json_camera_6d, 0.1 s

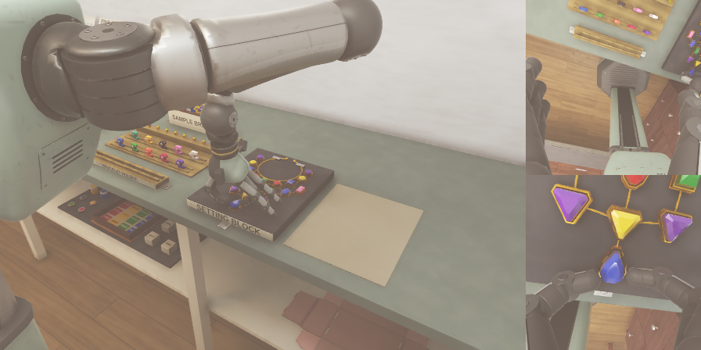R -66 70 944, 10 81 57, 95 9 -29, 23, tips 0 -21 129, 23 100 132, 0 19 131, -23 98 132. L -373 -462 936, 1 85 52, 94 17 -29, 126, tips 0 76 145, 23 -74 147, 0 -74 147, -23 -74 147. Base. Camera 589, -1 -85 -53
{"right": {"position": [-0.066, 0.070, 0.944], "rotation": [0.286, -0.577, 0.765, 0.953, 0.086, -0.291], "gripper": 0.023, "thumb": [0.000, -0.021, 0.129], "index": [0.023, 0.100, 0.132], "middle": [0.000, 0.019, 0.131], "ring": [-0.023, 0.098, 0.132]}, "left": {"position": [-0.373, -0.462, 0.936], "rotation": [0.334, -0.498, 0.801, 0.943, 0.166, -0.290], "gripper": 0.126, "thumb": [0.000, 0.076, 0.145], "index": [0.023, -0.074, 0.147], "middle": [0.000, -0.074, 0.147], "ring": [-0.023, -0.074, 0.147]}, "base": [0.000, 0.000, 0.000]}

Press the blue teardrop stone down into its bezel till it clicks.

{"right": {"position": [-0.066, 0.070, 0.944], "rotation": [0.286, -0.577, 0.765, 0.953, 0.086, -0.291], "gripper": 0.023, "thumb": [0.000, -0.022, 0.129], "index": [0.023, 0.102, 0.130], "middle": [0.000, 0.020, 0.131], "ring": [-0.023, 0.101, 0.130]}, "left": {"position": [-0.373, -0.462, 0.936], "rotation": [0.334, -0.499, 0.800, 0.943, 0.165, -0.290], "gripper": 0.126, "thumb": [0.000, 0.076, 0.145], "index": [0.023, -0.074, 0.147], "middle": [0.000, -0.074, 0.147], "ring": [-0.023, -0.074, 0.147]}, "base": [0.000, 0.000, 0.000]}
